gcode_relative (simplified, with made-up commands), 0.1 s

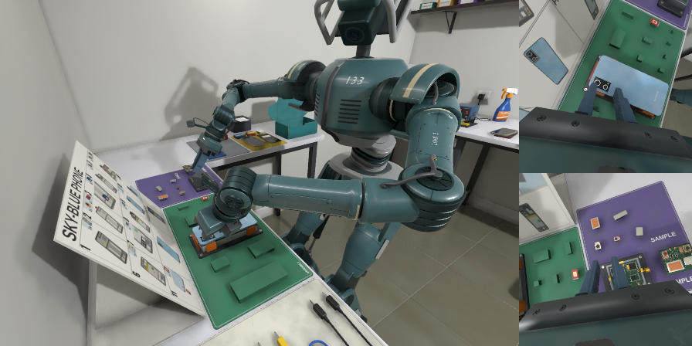R 493 -263 83, 57 -4 -82, -6 -100 0, 22. L 558 64 61, 11 -56 -82, -98 -20 0, 31. Base. Camera 696 536 454, -45 -77 -45, -86 51 -2

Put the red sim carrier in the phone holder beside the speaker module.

T1 G91 G1 X0.2 Y0.5 Z-0.5
T2 G91 G1 X-10.1 Y14.2 Z4.9 A0.1 B-0.1 C5.9 S60.4
